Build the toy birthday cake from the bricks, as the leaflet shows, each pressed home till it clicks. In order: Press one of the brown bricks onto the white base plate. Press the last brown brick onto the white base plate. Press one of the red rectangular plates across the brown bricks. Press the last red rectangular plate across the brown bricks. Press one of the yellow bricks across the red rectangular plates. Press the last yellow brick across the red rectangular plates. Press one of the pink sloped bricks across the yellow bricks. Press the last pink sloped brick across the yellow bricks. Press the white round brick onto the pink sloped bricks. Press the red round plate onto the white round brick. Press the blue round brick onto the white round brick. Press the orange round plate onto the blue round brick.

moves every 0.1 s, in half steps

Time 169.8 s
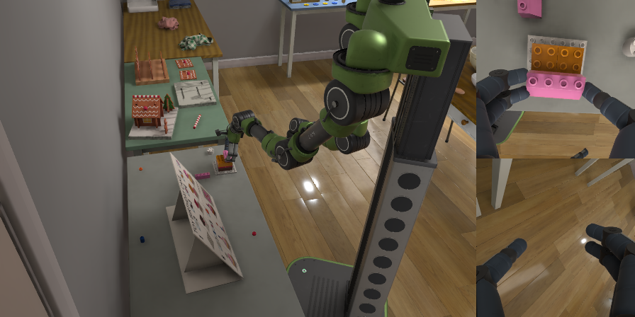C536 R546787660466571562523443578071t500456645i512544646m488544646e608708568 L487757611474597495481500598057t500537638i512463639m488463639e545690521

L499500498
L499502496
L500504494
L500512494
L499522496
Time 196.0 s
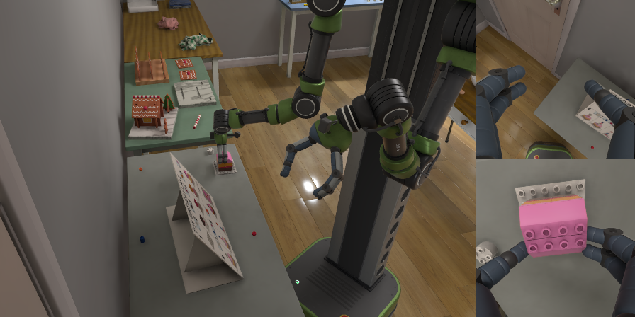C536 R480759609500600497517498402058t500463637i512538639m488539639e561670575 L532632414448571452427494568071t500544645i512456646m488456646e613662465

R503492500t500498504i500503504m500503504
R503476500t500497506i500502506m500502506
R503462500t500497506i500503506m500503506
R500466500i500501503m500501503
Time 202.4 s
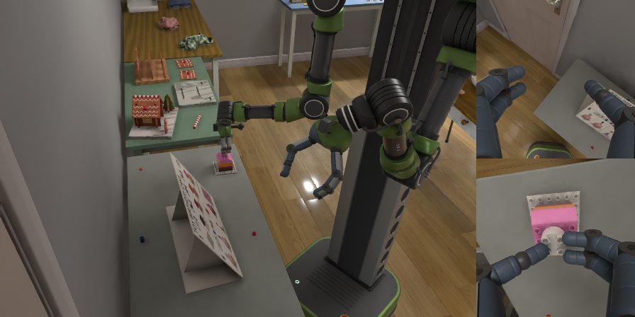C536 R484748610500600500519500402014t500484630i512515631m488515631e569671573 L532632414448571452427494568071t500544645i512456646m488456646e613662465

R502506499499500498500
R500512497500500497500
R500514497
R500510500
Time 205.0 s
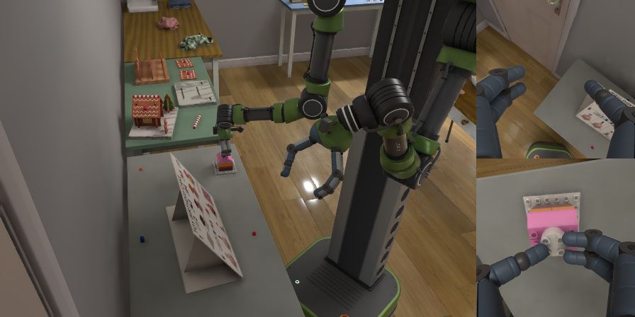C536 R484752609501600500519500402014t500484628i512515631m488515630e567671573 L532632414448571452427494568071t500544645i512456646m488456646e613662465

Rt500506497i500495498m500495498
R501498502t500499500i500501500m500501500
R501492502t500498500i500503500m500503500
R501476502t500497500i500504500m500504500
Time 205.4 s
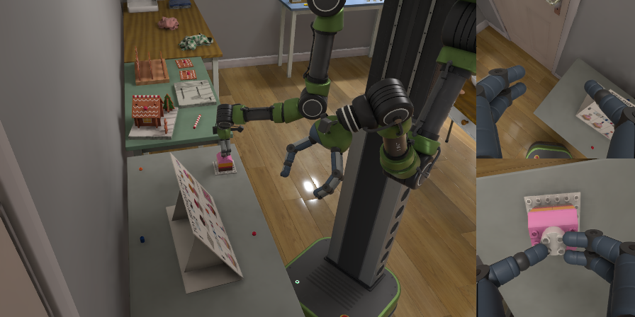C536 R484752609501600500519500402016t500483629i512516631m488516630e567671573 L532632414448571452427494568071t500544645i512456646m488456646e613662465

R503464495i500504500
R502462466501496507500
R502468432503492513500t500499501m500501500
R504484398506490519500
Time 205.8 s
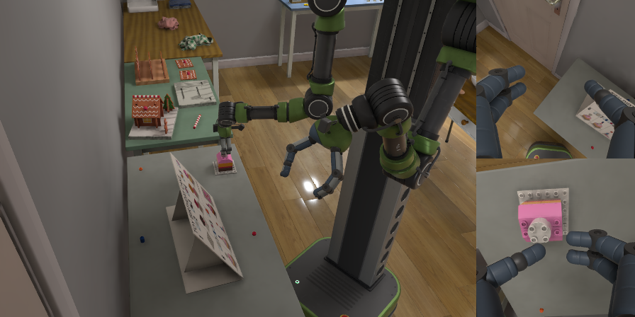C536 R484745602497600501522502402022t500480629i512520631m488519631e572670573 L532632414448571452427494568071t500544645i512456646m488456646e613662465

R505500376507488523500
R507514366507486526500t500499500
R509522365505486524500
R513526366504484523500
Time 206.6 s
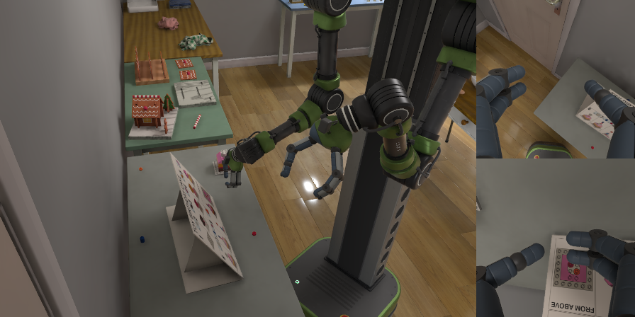C536 R489753556472596504538515409023t500479629i512520631m488519631e579670580 L532632414448571452427494568071t500544645i512456646m488456646e613662465

R562530382493474495500
R564530382494474490500
R563528381495476483500
R559528379497480479500
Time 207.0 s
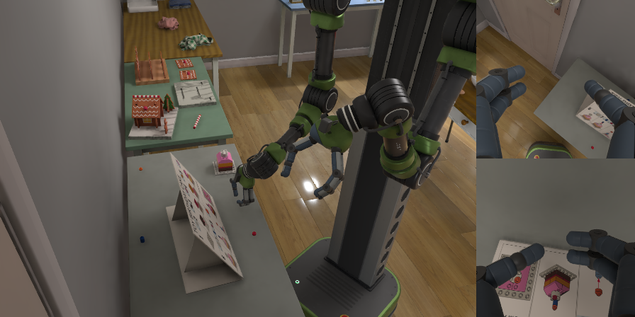C536 R500758535478597498552510415023t500479629i512520631m488519631e574670581 L532632414448571452427494568071t500544645i512456646m488456646e613662465

R560528381502482475500
R558526388503484473500
R554524397505486472500
R544520416504488475500
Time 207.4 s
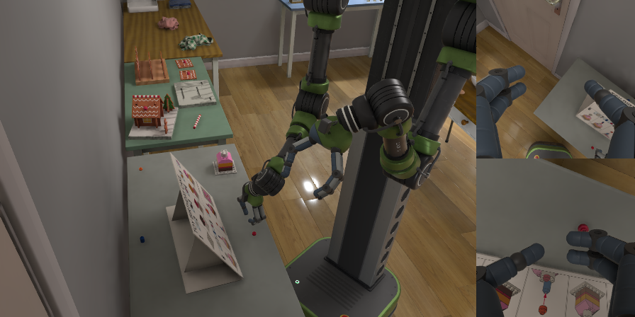C536 R510763516493600499560504420023t500479629i512520631m488519631e566671571 L532633414448571452427494568071t500544645i512456646m488456646e613662465

R534514436503492479500
R522508462
hold
R503500497500498497500
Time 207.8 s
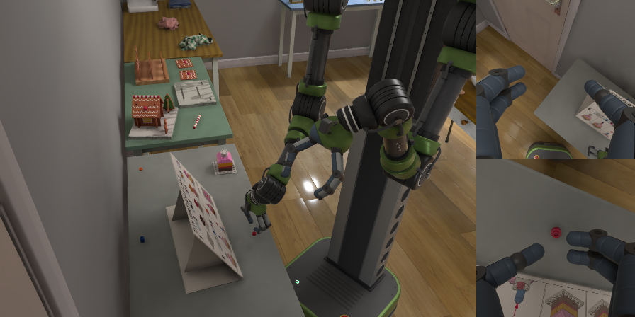C536 R513764509500600500563500422023t500479629i512520631m488519631e562670563 L532633414448571452427494568071t500544645i512456646m488456646e613662465

R500498500
hold
R500502500
R501518502
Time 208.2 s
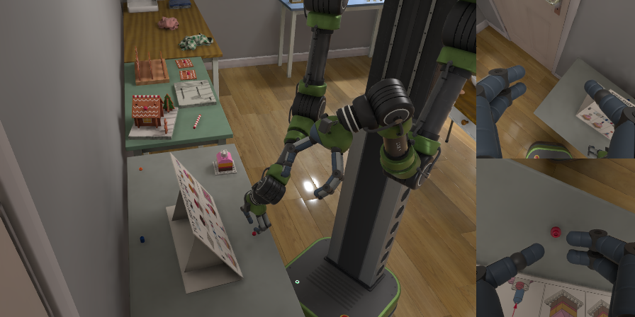C536 R513764509500600500563500422023t500479629i512520631m488519631e562670563 L532632414448571452427494568071t500544645i512456646m488456646e613662465

R500534503
R500542503
R500538500
R500530500
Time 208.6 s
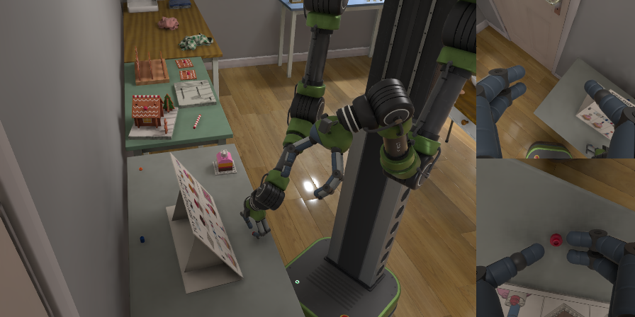C536 R513771509500600500563500422023t500479629i512520631m488519631e560669559 L532633414448571452427494568071t500544645i512456646m488456646e613662465

R501522502
R501512502
hold
hold
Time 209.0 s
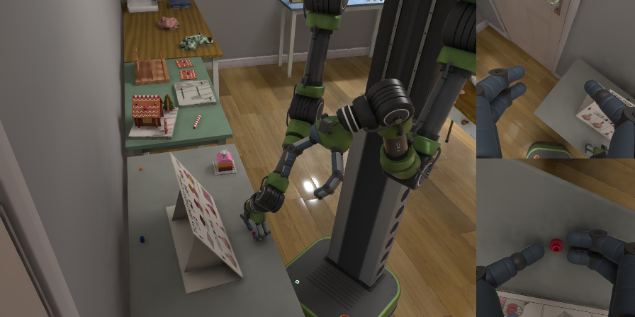C536 R513774509500600500563500422023t500479629i512520631m488519631e559669558 L532632414448571452427494568071t500544645i512456646m488456646e613662465

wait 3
Rt500505500i500494500m500495500
hold
Rt500505500m500495500
Rt500505500i500494499m500495500
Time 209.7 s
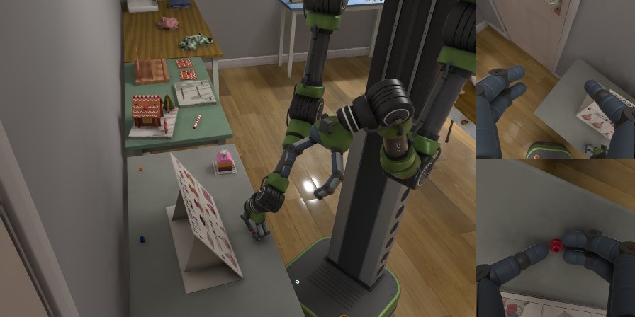C536 R513774509500600500563500422014t500484629i512515631m488515631e559669558 L532633414448571452427494568071t500544645i512456646m488456646e613662465

Rt500505500i500494500m500495500
Rt500505500m500495500
Rt500505500i500495500m500495500
Rt500500499i500494500m500499500
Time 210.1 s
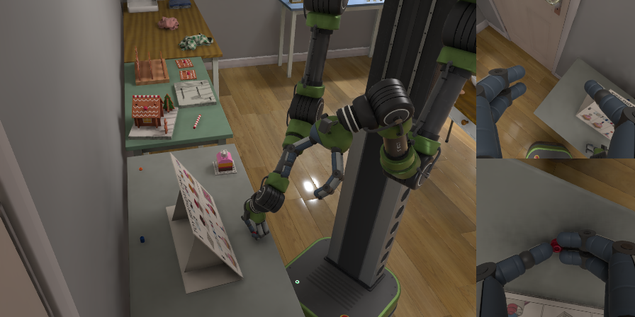C536 R513774509500600500563500422004t500488630i512510631m488510631e559669558 L532632414448571452427494568071t500544645i512456646m488456646e613662465

Rt500501499i500498499m500499499
Rt500502498i500498498m500498498
Rt500503499i500500498
R500496500
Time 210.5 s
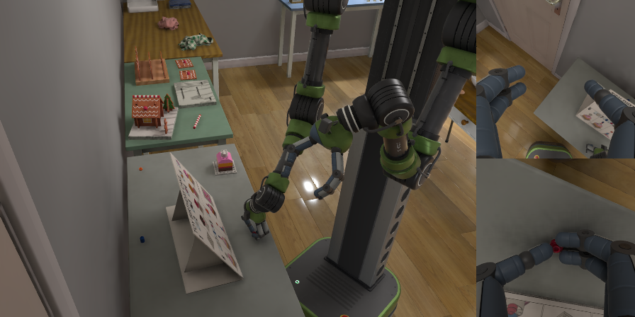C536 R513774509500600500563500422004t500489629i512509631m488511631e559669558 L532633414448571452427494568071t500544645i512456646m488456646e613662465

R500488500
R501478502
R502460509497500503500i500499499
R506438522491498505500
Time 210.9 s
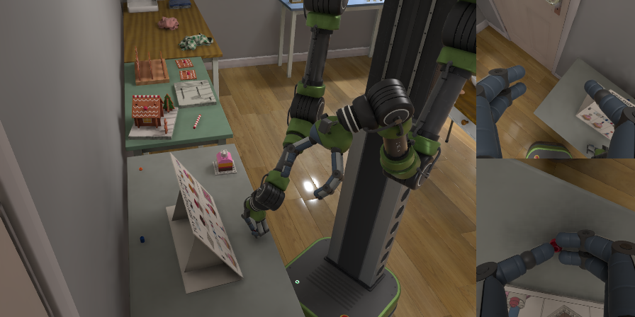C536 R513770509500600500563500422002t500490629i512509630m488510631e560669560 L532633414448571452427494568071t500544645i512456646m488456646e613662465

R510426547484496509500
R516424576475494514500
R521434596472492517500
R522450603470492518500
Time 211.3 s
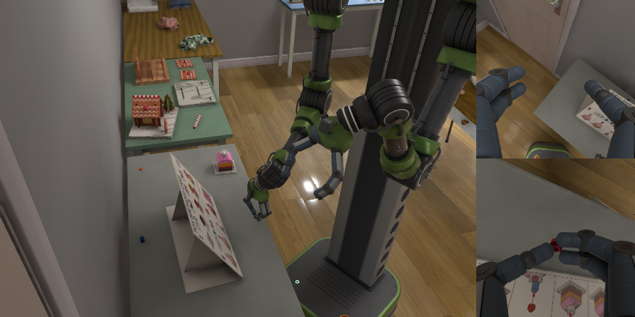C536 R515758519493599487566495425003t500490629i512509630m488510631e572670582 L532632414448571452427493569071t500544645i512456646m488456646e613662465

R521464593472492517500
R518476578476494515500
R512486553484496512500
R507494529
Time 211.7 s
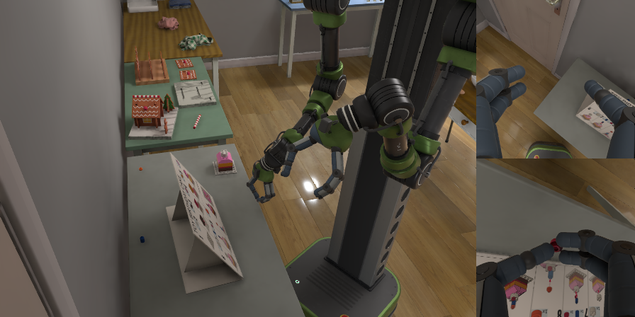C536 R518753533486595473569490429003t500490629i512509630m488510631e587665599 L532632414448571452427494569071t500544645i512456646m488456646e613662465

hold
hold
hold
hold
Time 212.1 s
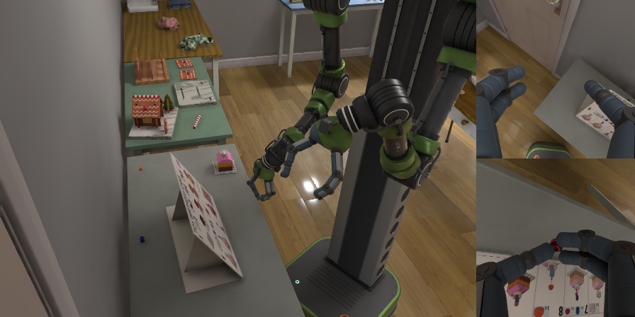C536 R518753535485595471570490429003t500490629i512509630m488510631e588664600 L532633414448571452427494568071t500544645i512456646m488456646e613662465

R501498502
hold
R501488502e502490499 L501488502e500490500
R501472502e502474499 L501472502e500472500
R501454502e502458499 L501454502e499456498
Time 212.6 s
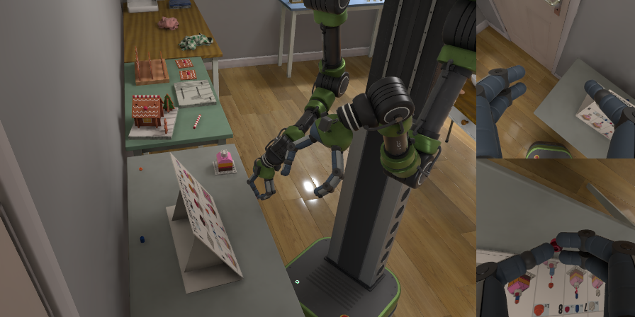C536 R518752535485595471570490429003t500490629i512509630m488510631e589663600 L532631414448571452427494568071t500544645i512456646m488456646e613660465

R501446502e500450500 L503446503e497448497
R501448502e499450498 L503446503e500448500
R503460500e497458497 L501460502e501458502
L501478502
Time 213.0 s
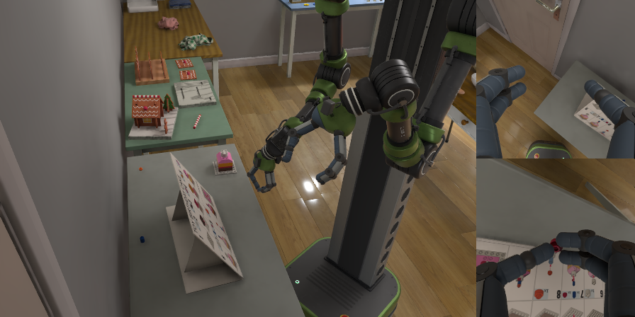C536 R518742535485595472570490429003t500490629i512509630m488510631e589654600 L532622414448571452427494569071t500544645i512456646m488456646e613651465

hold
hold
R478504508504502499500
R454512517510506499500
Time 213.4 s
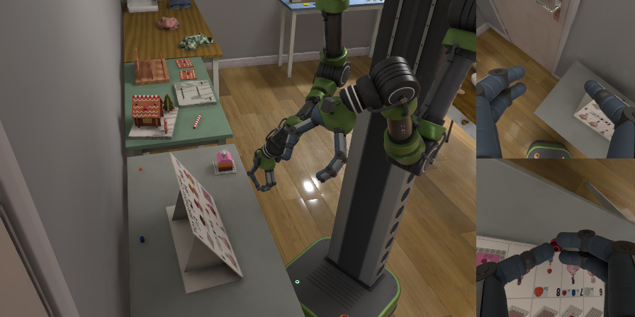C536 R517742535485595472569490429003t500490629i512509630m488510631e588653599 L532621414448571452427494568071t500544645i512456646m488456646e613650465

R422520529517510498500
R402524540521512500500
R393522554524512500500
R396518567526512499500
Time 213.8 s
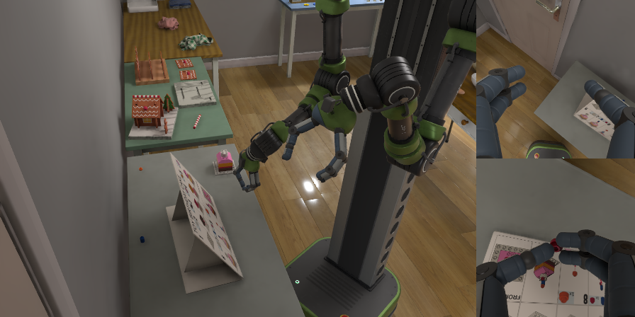C536 R502746541484597484565498424003t500490629i512509630m488510631e584657587 L532621414448571452427494568071t500544645i512456646m488456646e613650465

R407510585524508500500
R420502600523506501500
R433496609520500501500
R444490615517496498500
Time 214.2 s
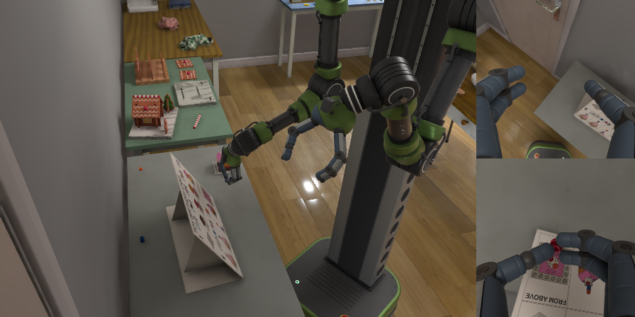C536 R486747557484599497562507422003t500490629i512509630m488510631e578658578 L532621414448571452427494569071t500544645i512456646m488456646e613650465

R459486621514490495500
R476486627513486494500
R494484630510482494500
R510484630508478493500
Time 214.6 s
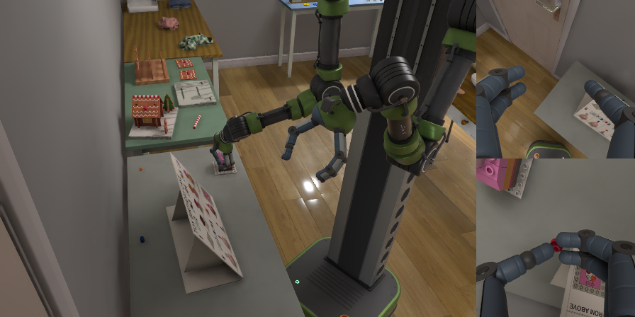C536 R481745579488599503568510427003t500490629i512509630m488510631e579659575 L532621414448571452427494569071t500544645i512456646m488456646e613650465

R520486629505476493500
R526488626505474493500
R524498615505478493500
R522510595505480496500
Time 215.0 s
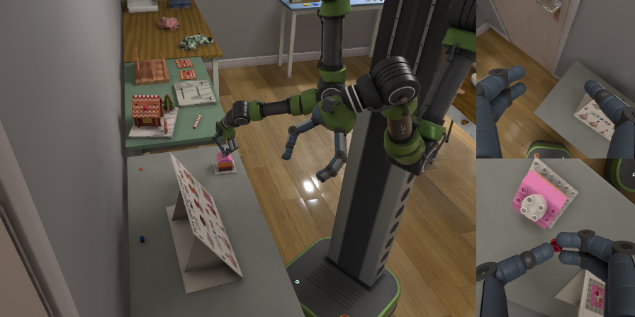C536 R484743601493600503578508438003t500490629i512509630m488510631e581658570 L532621414448571452427494569071t500544645i512456646m488456646e613650465

R514522562503488497500
R508526530
R504518510502498499500
hold
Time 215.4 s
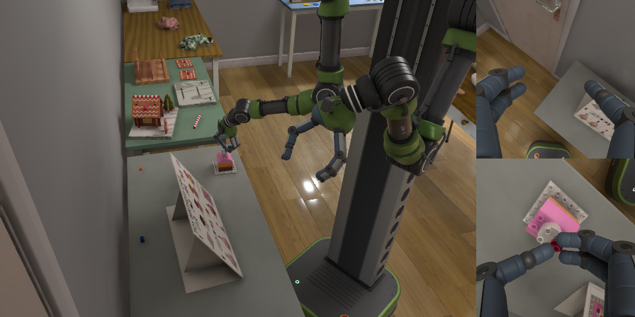C536 R486747608494600504582507443003t500490629i512509630m488510631e578659569 L532621414448571452427494568071t500544645i512456646m488456646e613650465

R503502500
hold
hold
R503506500497500503500
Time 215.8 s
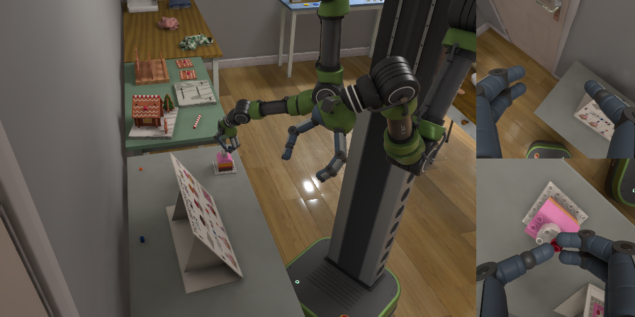C536 R486748608494600504582507443003t500490629i512509630m488510631e578659569 L532621414448571452427494568071t500544645i512456646m488456646e613650465

R501512502494500505500
R501514502
R500510500
R504506499
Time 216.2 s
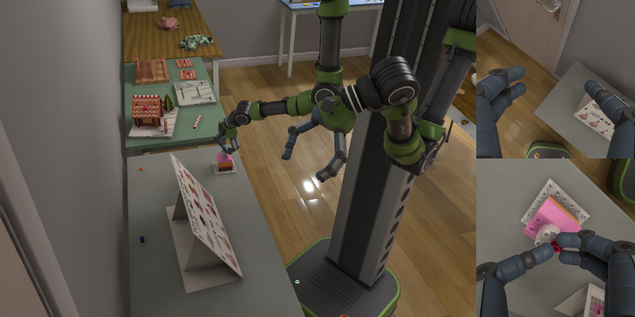C536 R486750608492600502582508443003t500490629i512509630m488510631e578659569 L532621414448571452427494568071t500544645i512456646m488456646e613650465

hold
hold
R503500503
R501500504
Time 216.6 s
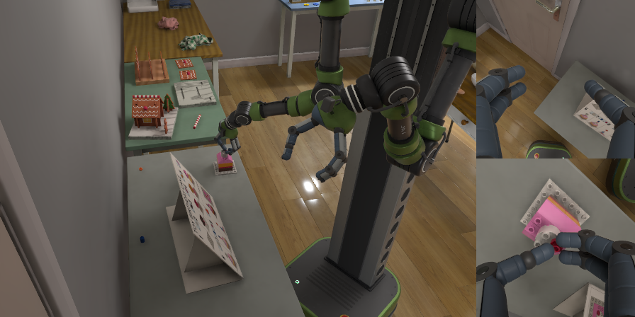C536 R486750608492600502582508443003t500490629i512509630m488510631e578659569 L532621414448571452427494568071t500544645i512456646m488456646e613650465

R497500503
R497500500
R497498497
R503498497
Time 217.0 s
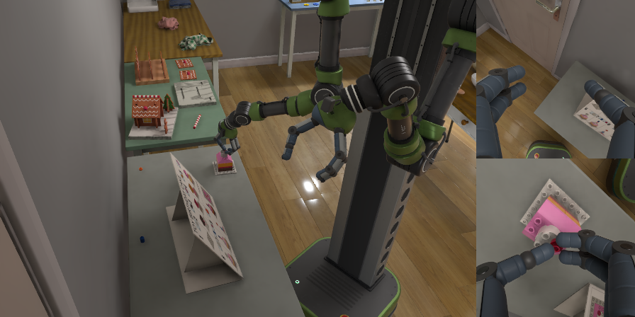C536 R486750608492600502582508443003t500490629i512509630m488510631e577659570 L532621414448571452427494568071t500544645i512456646m488456646e613650465

R506500498
R506500500
R503502503
hold
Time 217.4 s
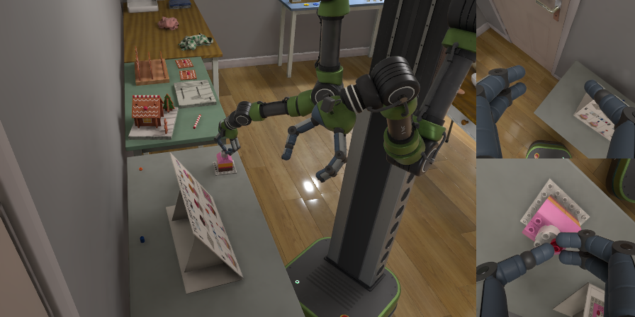C536 R486750608492600502582508443003t500490629i512509630m488510631e578659569 L532621414448571452427494568071t500544645i512456646m488456646e613650465

hold
hold
R501508502t500502499i500498500m500497499
R501512502t500504498i500497500m500496498
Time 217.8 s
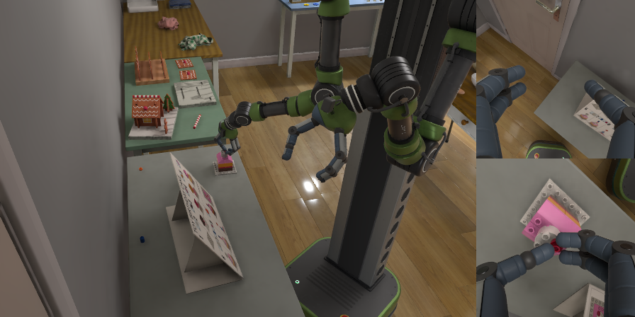C536 R486751608492600502582508443003t500490629i512509630m488510631e577659569 L532621414448571452427494568071t500544645i512456646m488456646e613650465

R500514500i500497499m500495498
hold
R501506502
R501502502500502500500
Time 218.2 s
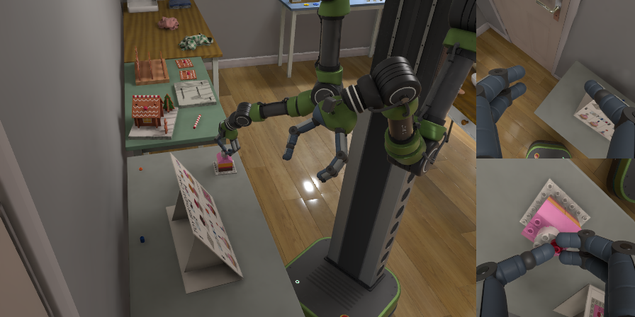C536 R486751608492600502581508443002t500490628i512509630m488510630e577659570 L532621414448571452427493568071t500544645i512456646m488456646e613650465

R501500502
hold
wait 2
Rt500502499i500498499m500498499
R501500502t500500499i500500499m500500499
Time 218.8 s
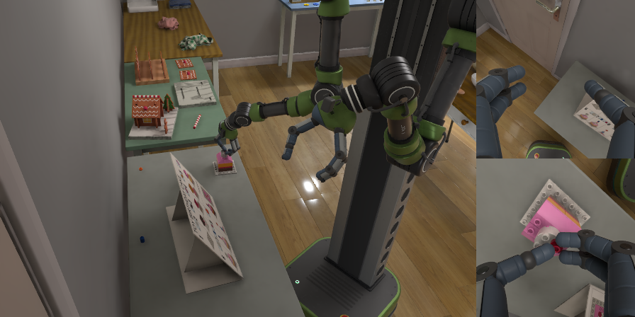C536 R486751608492600502581508442003t500490628i512509631m488511631e577659570 L532621414448571452427494568071t500544645i512456646m488456646e613650465

R501498502t500498500i500502500m500502500
Rt500497500i500503500m500503500
Rt500496500i500505500m500504500
Rt500492501i500509500m500508500
Rt500492501
hold
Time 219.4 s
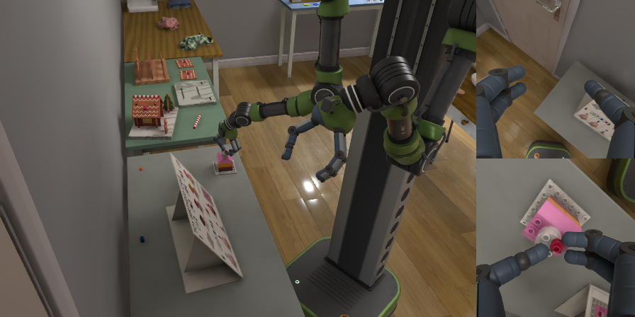C536 R486751608492600502581508442018t500482629i512517631m488518631e577659570 L532621414448571452427494568071t500544645i512456646m488456646e613650465

Rm500502500
R503496500t500498500i500502500
R503480500i500501500
R499460498
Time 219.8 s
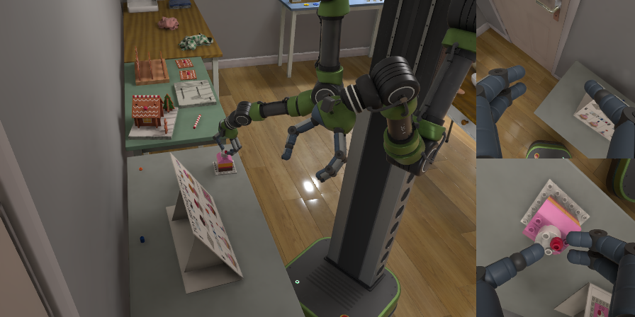C536 R486749608492600502581508442024t500479629i512520631m488520631e578659569 L532621414448571452427494568071t500544645i512456646m488456646e613650465

R491438489498506501500
R477424477497512505500
R463416458495520507500
R454416445492528509500
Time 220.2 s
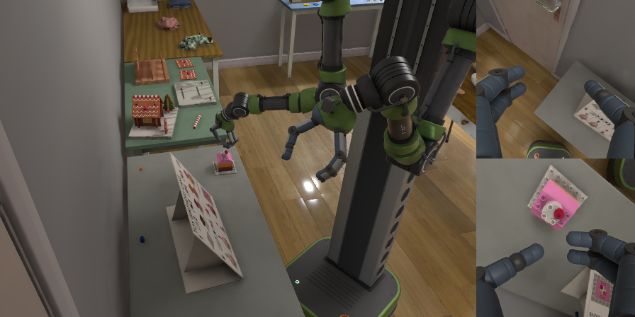C536 R482738604490599501577509437024t500479629i512520631m488520631e581658569 L532621414448571452427494568071t500544645i512456646m488456646e613650465

R451416432491532511500
R457418423491534511500
R471418419491534511500
R487418413491534511500
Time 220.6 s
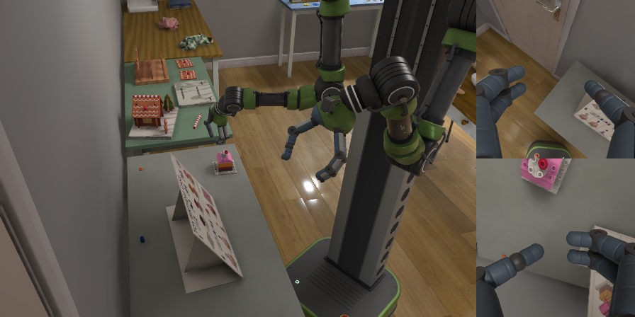C536 R474724591483599499563510423024t500479629i512520631m488520631e580658572 L531621414448571452427494568071t500544645i512456646m488456646e613650465

R502418411489534512500
R510418409488534511500
R519418409487534509500
R526420411485532508500
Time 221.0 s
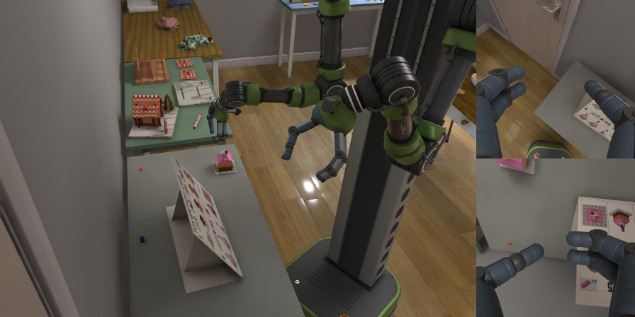C536 R476707573475597497542508410024t500479629i512520631m488520631e581658576 L532621414448571452427494568071t500544645i512456646m488456646e613650465

R537422415485532508500
R546424419485530508500
R554430428484528506500
R555438438486524505500
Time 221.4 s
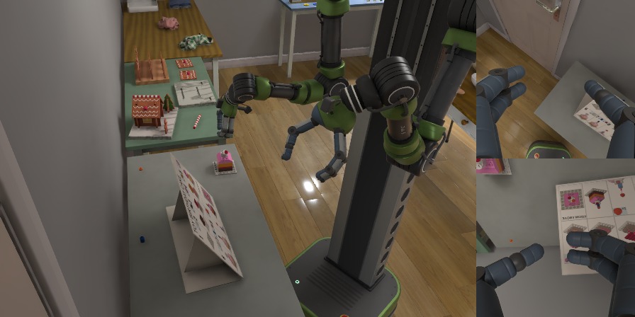C536 R483694559469595494524502403024t500479629i512520631m488520631e582658580 L532621414448571452427494568071t500544645i512456646m488456646e613650465

R550450451487518503500
R541462462490514504500
R526476478
hold
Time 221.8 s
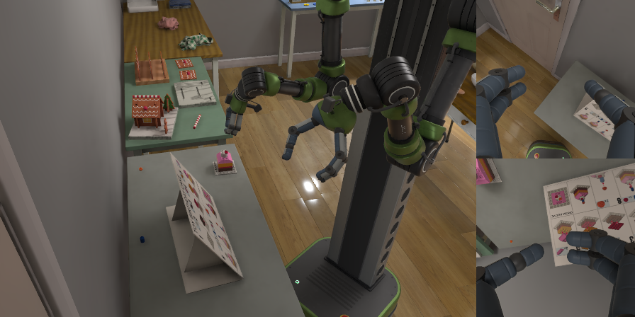C536 R489688553467594492517497401024t500479629i512520631m488520631e583658583 L532621414448571452427494568071t500544645i512456646m488456646e613650465

R504496499
R501500502499500498500
hold
hold
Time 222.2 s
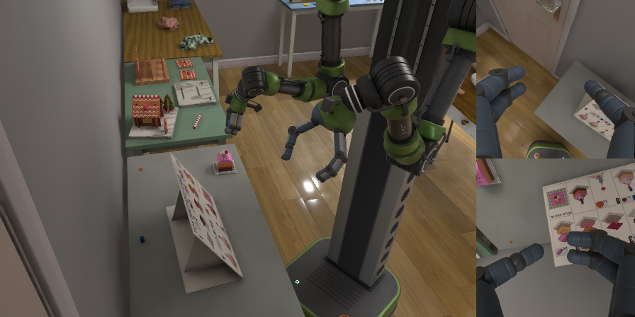C536 R489688553467594491516496401024t500479629i512520631m488520631e583658582 L532621414448571452427494568071t500544645i512456646m488456646e613650465

B504497503
B512490507
B522483512
B530477517
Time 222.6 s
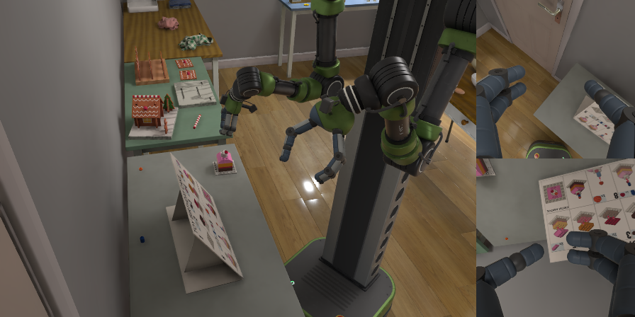C536 R485687550467594490518496402024t500479629i512520631m488520631e576658581 L530620412449570451426493567071t500544645i512456646m488456646e608650465

B538472521
B544468525
B548465527
B551463529
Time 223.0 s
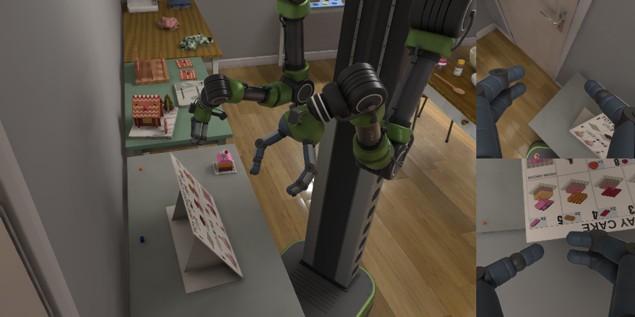C536 R457688534468594488527496404024t500479629i512520631m488520631e550658575 L513621401454571447421494561071t500544645i512456646m488456646e591650461

B552461530
B552461530
B550463529
B547466527
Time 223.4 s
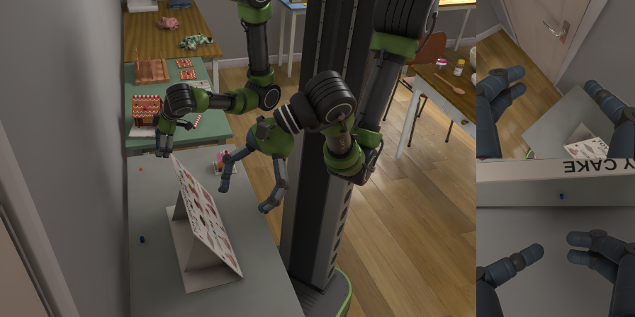C536 R430688516470594485535496407024t500479629i512520631m488520631e520658565 L499621388459571443415494553071t500544645i512456646m488456646e571650455

B543468525
B537472521
B529478517
B521485512
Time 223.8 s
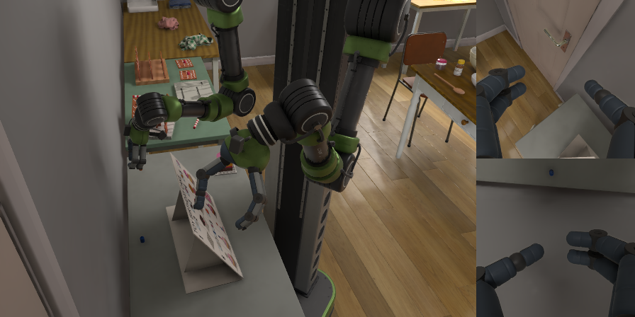C536 R413689502471594483541496409024t500479629i512520631m488520631e499657556 L489621379462571440412494548071t500544645i512456646m488456646e557650450

B512491507
hold
hold
hold
